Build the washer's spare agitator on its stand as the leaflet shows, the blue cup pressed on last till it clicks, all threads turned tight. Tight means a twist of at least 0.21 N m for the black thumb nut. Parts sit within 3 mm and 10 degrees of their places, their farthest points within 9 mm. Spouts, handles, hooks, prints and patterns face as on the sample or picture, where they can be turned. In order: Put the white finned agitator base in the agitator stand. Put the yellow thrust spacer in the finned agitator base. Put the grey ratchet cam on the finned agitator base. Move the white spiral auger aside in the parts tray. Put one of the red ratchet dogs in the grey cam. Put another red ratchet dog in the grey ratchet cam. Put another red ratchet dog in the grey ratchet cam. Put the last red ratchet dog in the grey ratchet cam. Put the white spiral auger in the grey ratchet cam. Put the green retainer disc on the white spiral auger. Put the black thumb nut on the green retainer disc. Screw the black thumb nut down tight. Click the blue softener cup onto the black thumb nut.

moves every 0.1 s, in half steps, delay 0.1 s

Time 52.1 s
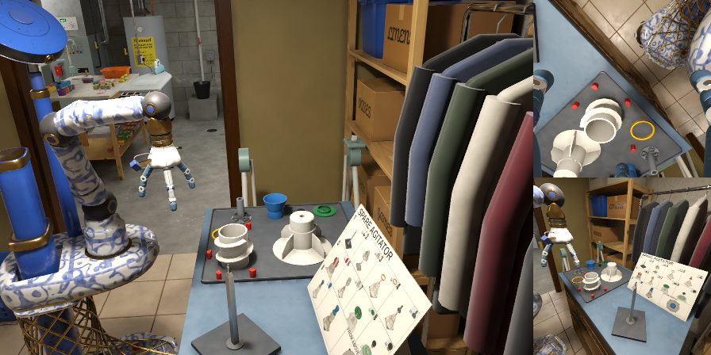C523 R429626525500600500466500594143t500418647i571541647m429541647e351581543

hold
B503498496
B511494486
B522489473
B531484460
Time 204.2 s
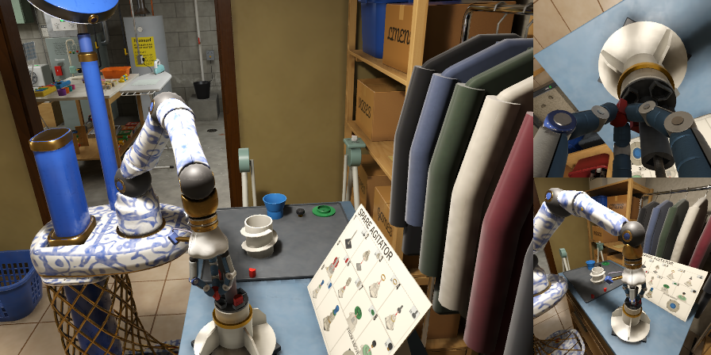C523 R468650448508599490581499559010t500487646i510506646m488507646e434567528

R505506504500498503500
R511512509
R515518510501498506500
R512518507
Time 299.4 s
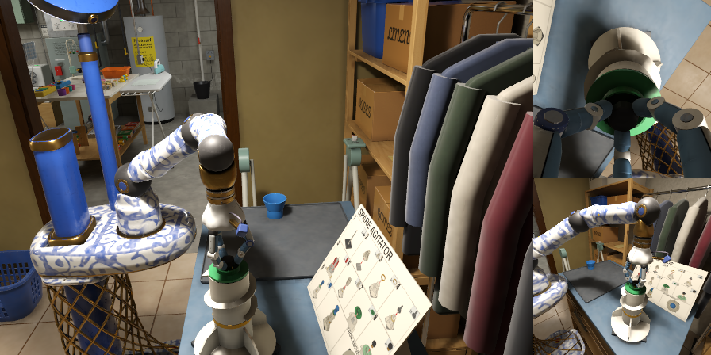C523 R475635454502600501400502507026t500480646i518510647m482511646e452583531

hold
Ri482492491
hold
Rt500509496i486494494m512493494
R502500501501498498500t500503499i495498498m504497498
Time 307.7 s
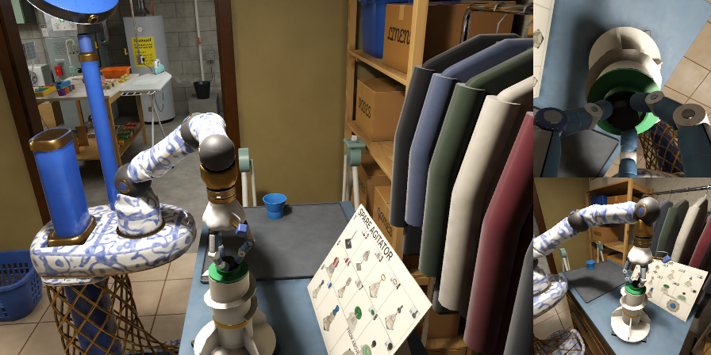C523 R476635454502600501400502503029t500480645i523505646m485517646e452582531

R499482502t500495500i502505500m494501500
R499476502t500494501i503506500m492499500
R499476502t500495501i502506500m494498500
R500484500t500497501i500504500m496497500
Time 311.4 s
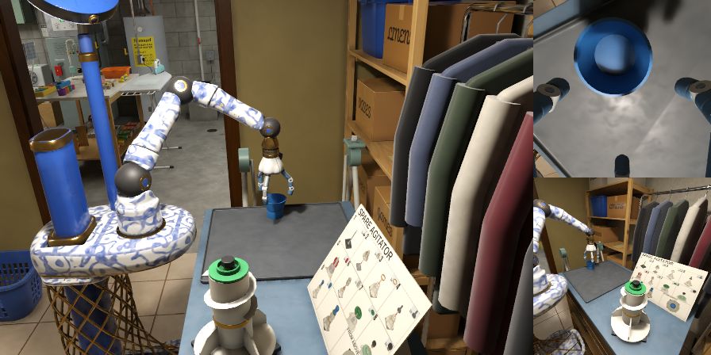C523 R499671613500600499566500425117t500434646i558533647m443533647e426571612

R510516554503478500500e509520515
R505506525503488500500
hold
hold
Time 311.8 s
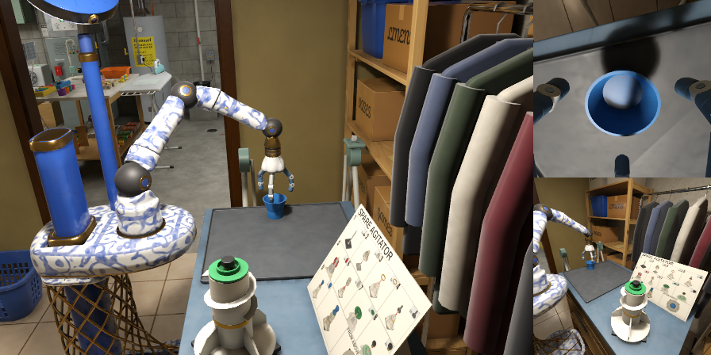C523 R501674623500600500577500436117t500434646i558533647m443533647e428576616

hold
hold
hold
R500512497t500509500i496498500m504498500
R501528496
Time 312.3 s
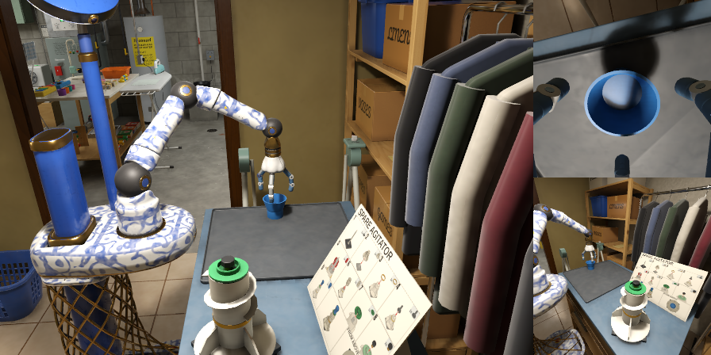C523 R501674623500600500577500436117t500434646i558533647m443533647e428576616

R501548496t500507500i496498500m504498500
R501560498t500501500i496497500m504498500
R500562500t500499500i496497500m504498500
R500558500i496497500m504497500
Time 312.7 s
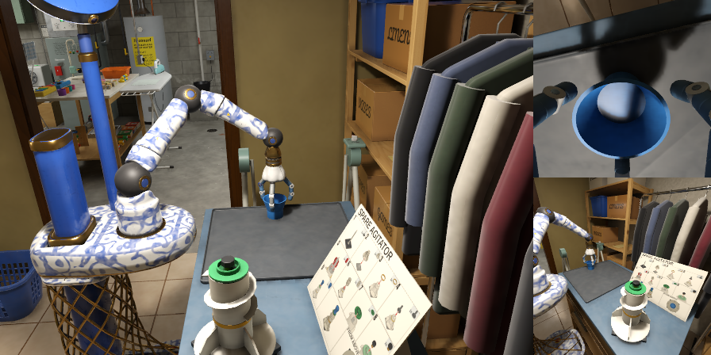C523 R501685622500600500576500436105t500442647i553530647m448531647e431580617

R500542500t500501500i495498500m504497500
R500528500t500503500i495498500m504497500
Rt500504500i495498500m504498500
Ri496497500m504498500
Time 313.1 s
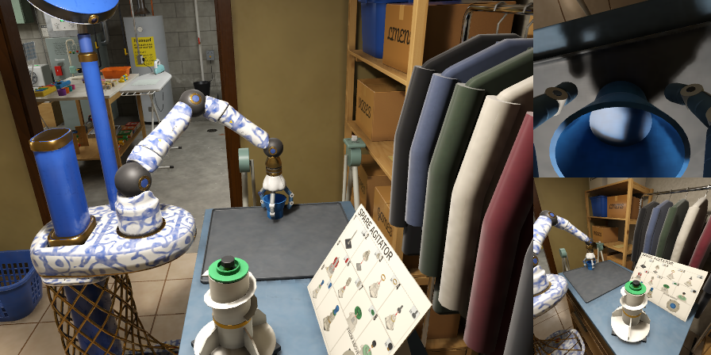C523 R501693622500600500576500436096t500443646i547528646m452527647e434584619

Rt500503500i496497500m504498500
R500500500t500503500i496497500m504498500
Rt500503500i495498500m504498500
Rt500504500i495498500m504498500
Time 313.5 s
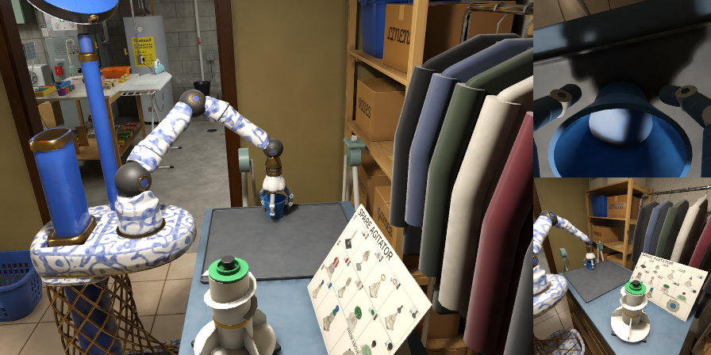C523 R501693622500600500576500436087t500447646i543524646m456525647e434584619

Rt500505500i496498500m504497500
Rt500505500i496497500m504497500
Rt500505500i496497500m504497500
Rt500505500i496497500m504498500
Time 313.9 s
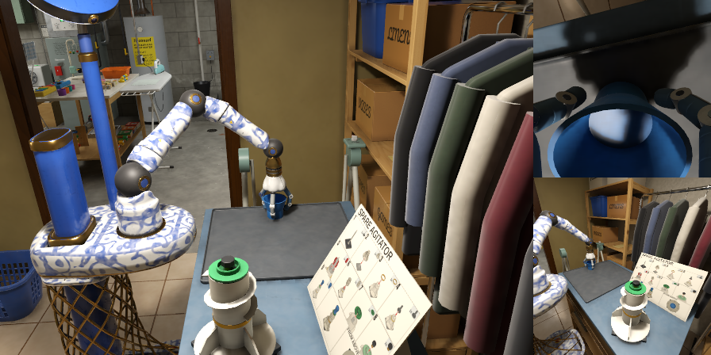C523 R501693622500600500576500436076t500452646i538522647m461522647e434584619

Rt500505500i496498500m505498500
Rt500505500i496498500m505498500
Rt500505500i496498500m505498500
Rt500505500i496498500m504497500
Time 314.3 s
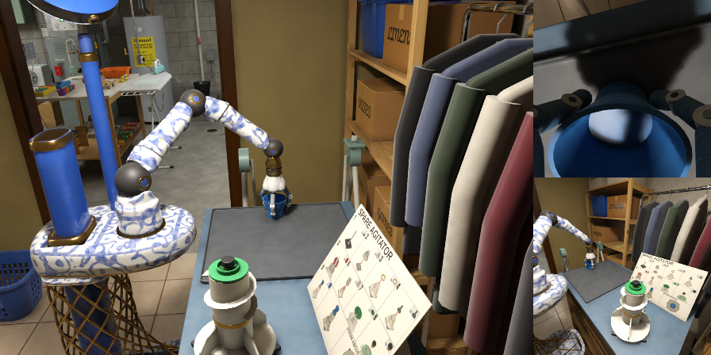C523 R501693622500600500576500436065t500458646i534519647m466520647e434584619

Rt500505500i496498500m504497500
Rt500501500i496498500m500499500
Rt500517495i479488492m522487492
Rt500534485i460477475m541476474
Rt500546474i450471457m552470456
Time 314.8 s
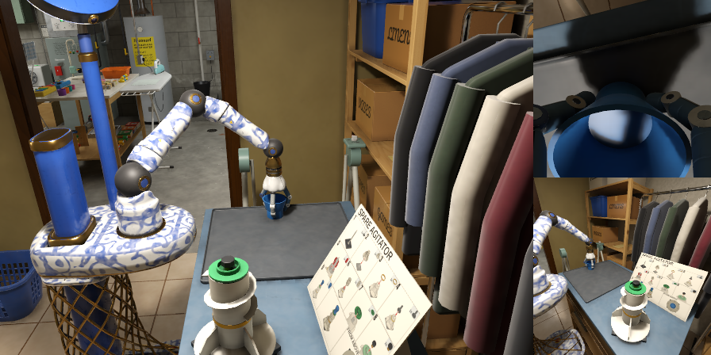C523 R501693622500600500576500436057t500462646i530517646m469518647e434584619

hold
R498496499t500543476m550470458
R498484499
R498468493t500542477
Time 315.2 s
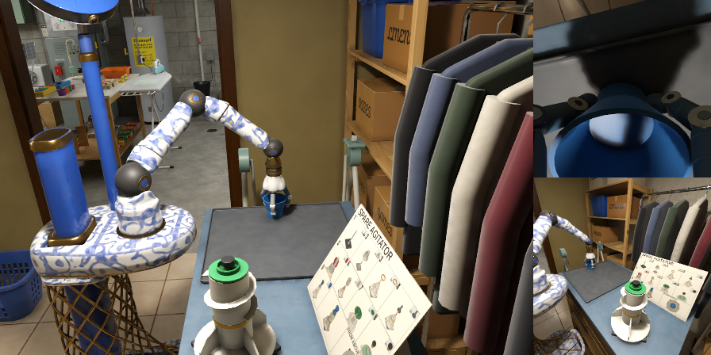C523 R501693622500600500576500436055t500464645i529518646m470519646e434584619

R494452464500502500500
R490442430e481454469
R488442402500504500500
R485448389
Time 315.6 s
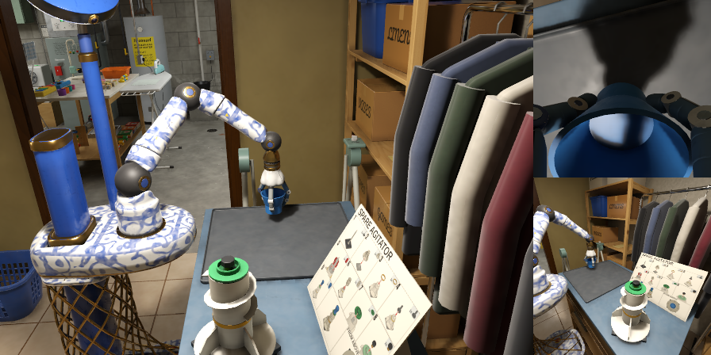C523 R499682613500600501576500435055t500464645i529518646m470519646e431577615

R486452382497504500500
R484452381497504500500
R484452381500504500500e491460448
R484452381500504500500
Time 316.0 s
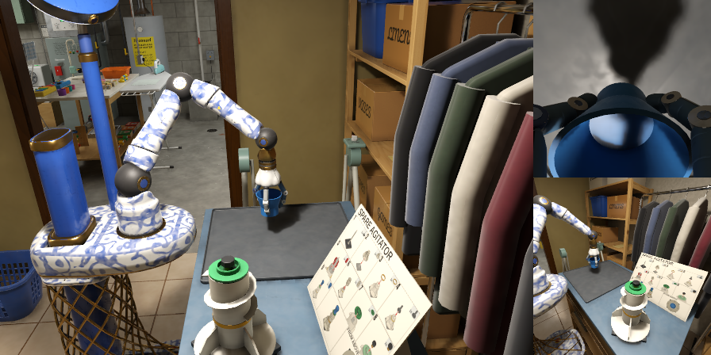C523 R496672589501600500574500433055t500464645i529518646m470519646e428567603

R484452381499504502500
R484452381497504500500
R481454381497504500500
R481452381499504502500m549468457
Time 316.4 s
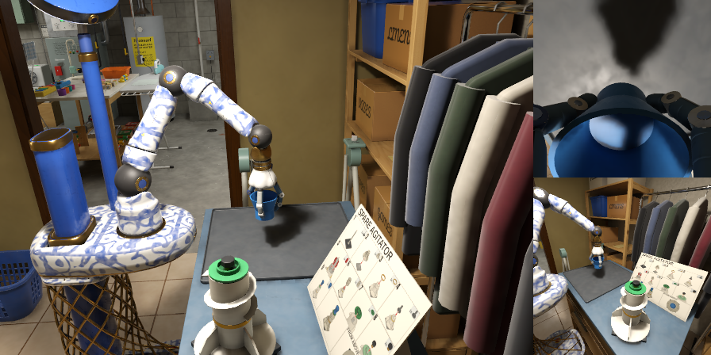C523 R492662565501600501572500431055t500464645i529518646m470519646e426559592

R484452381499504502500e503488456
R484452381e505492460
R484452384497504500500e507494459
R483452382e512496458
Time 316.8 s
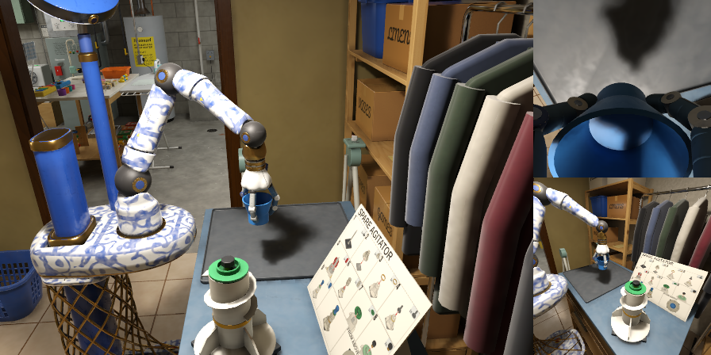C523 R488652540501600501570500429055t500464645i529518646m470519646e426556581

R483454382499504502500e517500457
R483454385500504500500e523504457
R483452385500504500500e526508456
R482452384498504499500e531512453
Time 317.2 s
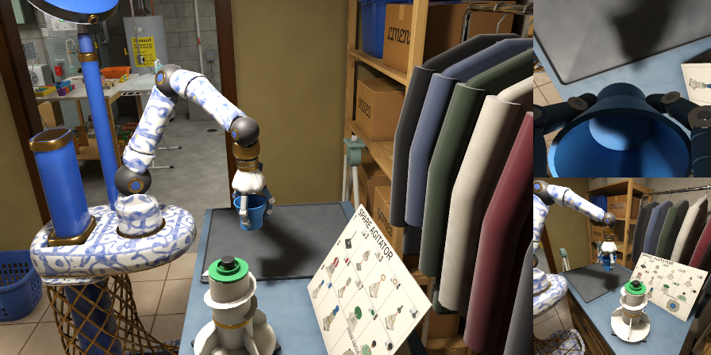C523 R485642516501600501568500427055t500464645i529518646m470519646e429556572

R483452382497504500500
R483454382497504500500
R483454385
R483452385500504500500
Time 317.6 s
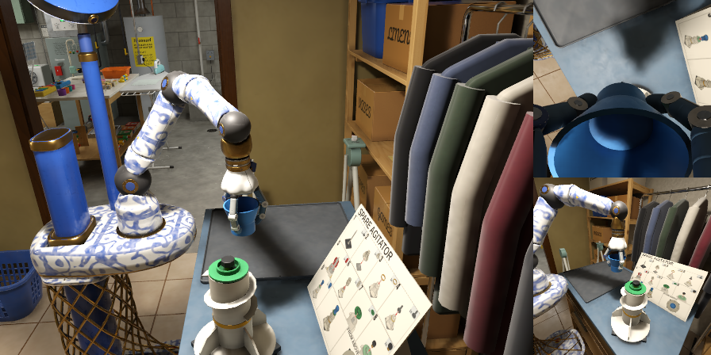C523 R481633491501600501566500425055t500464645i529518646m470519646e435559561

R483454382
R483460382498504499500
R485470386498504499500
R486480398498504499500
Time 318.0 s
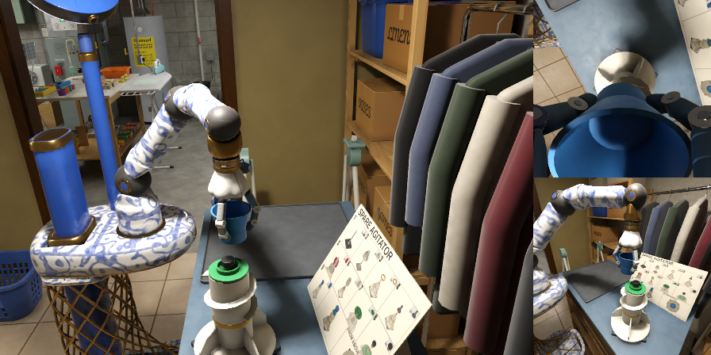C523 R477624467501600501564500423055t500464645i529518646m470519646e441566542

R490502427
R495518462498502499500
R499516489
hold
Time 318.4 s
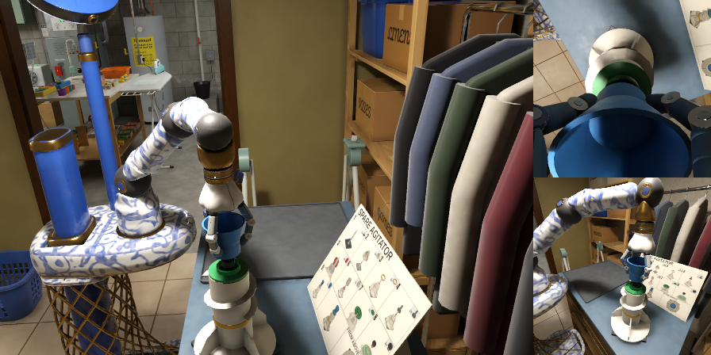C523 R475625454501600501563500422055t500464645i529518646m470519646e441573527

hold
hold
R502508501
R502520501498500499500e511502512
R502530501e513504513
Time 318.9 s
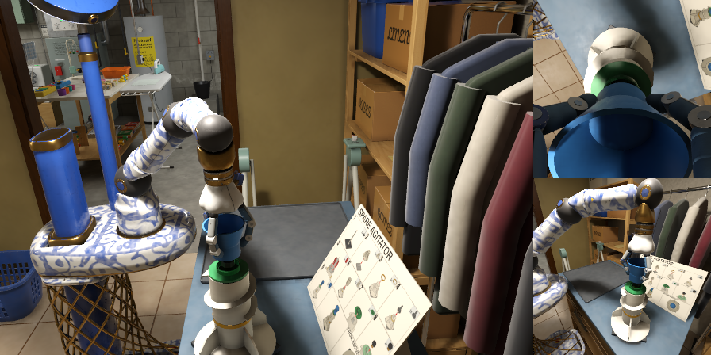C523 R475625454502600500563499422055t500464645i529518646m470519646e442574527

R502534501
R500530500
R498522499
R500516500
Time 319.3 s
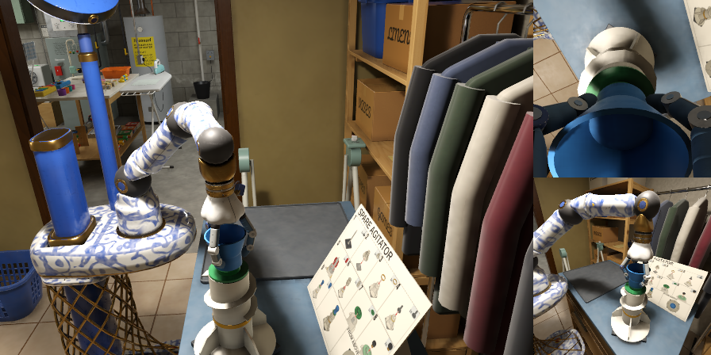C523 R475632454502600500563499422055t500464645i529518646m470519646e444574530

R500512500
R500508500
R500502500
hold
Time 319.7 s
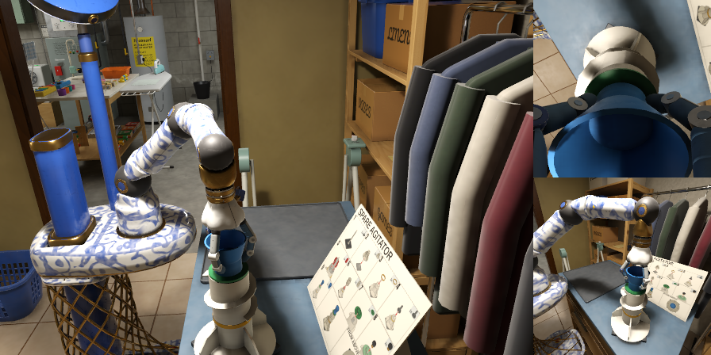C523 R475635454502600500563499422055t500464645i529518646m470519646e444575530

hold
R500504500
R500510500
R500516500
R500524500
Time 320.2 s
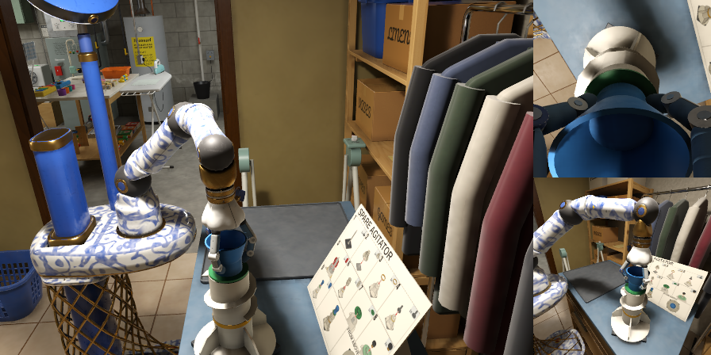C523 R475635454502600499563498422055t500464645i529518646m470519646e444574530

R501528498i451471459m550470459
R501532498
R501532498
hold
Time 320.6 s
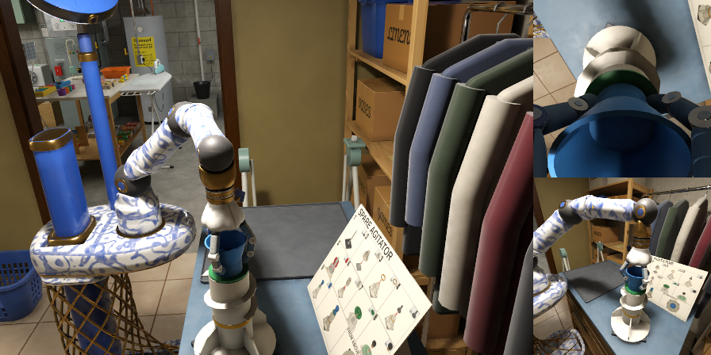C523 R475636454502600499563498422055t500465644i529518645m470520645e445574530

hold
R503522497
R503512497
R501504498
R501498498
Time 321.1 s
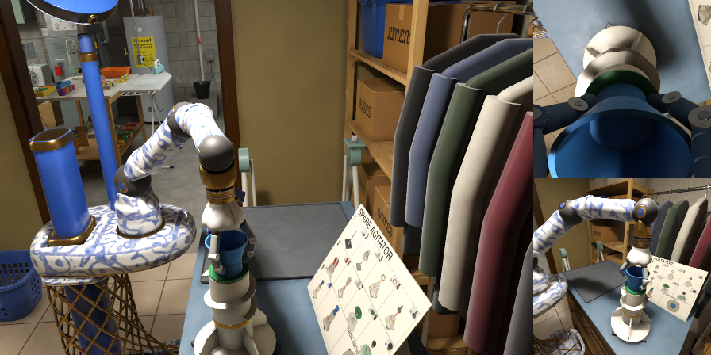C523 R475636454502600499563498422055t500465644i529518645m470520646e444575530

R501496498
hold
hold
R500500500500500500500
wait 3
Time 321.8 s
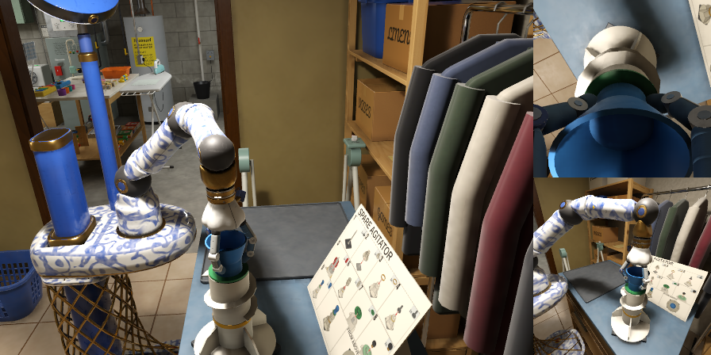C523 R475635454502600500563499422055t500464645i529518645m470520646e444574530

R500498500t500528489i466480481m535478481
R501498498t500505499i493496499m507496499
Rt500499500i500500501m500500501
Rt500499500i501501500m499501500
Rt500499499m499501499
R500498500500498500500t500499499i501501499m499501499
R500484500t500493501i508505500m493504500
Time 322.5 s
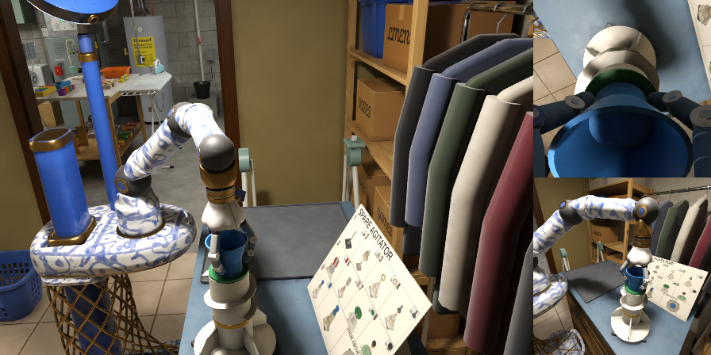C523 R475635454502600500563499422061t500461645i532518646m468520647e444574530

R500468500t500485501i515509500m487506500
R499448502t500481501i517510500m484508500
R499434502t500481501i517509500m483508500
R497426500i512506500m487506500
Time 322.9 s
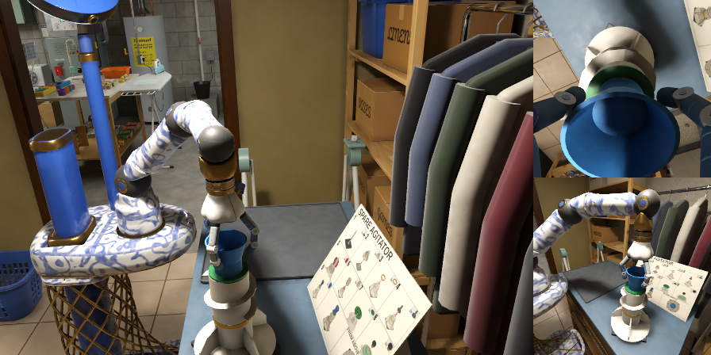C523 R476629454502600499563498423087t500447646i544526647m457526646e443574529

R497426500498500499500t500495500
R499426502495500496500t500499500i503502500
R499428502494502495500m499501500
R499442502494500495500
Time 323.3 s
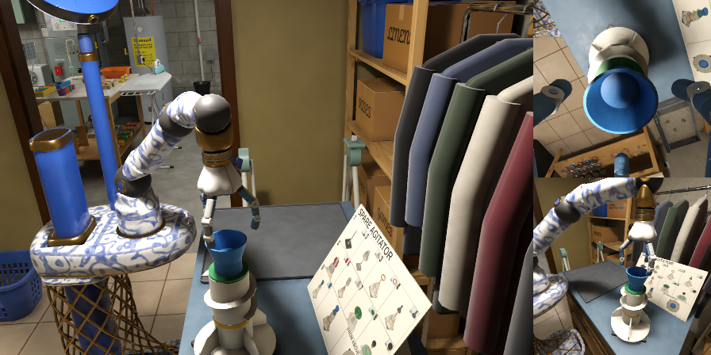C523 R475613454503600498563496423112t500436646i555531647m445531647e439572526

R500460500495500496500
R500478500497500497500
hold
hold
